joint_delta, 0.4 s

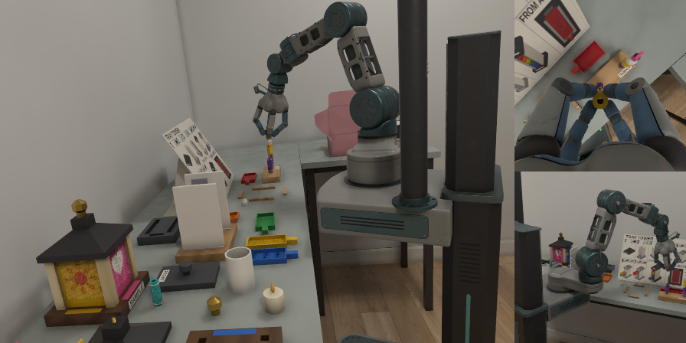R joints 80 -62 12 106 0 42 135, 519 -303 191, 34 -11 -93, -85 -47 -25, 20, tips 0 -20 157, 19 0 157, 0 19 157, -19 0 156. Torso joints 573. Base. Camera -180 995 431, 49 -83 -25, -87 -48 -11

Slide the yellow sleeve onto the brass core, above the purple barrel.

R496497525520511444497485t500501499i498499499m499496498r505499497 B500500500
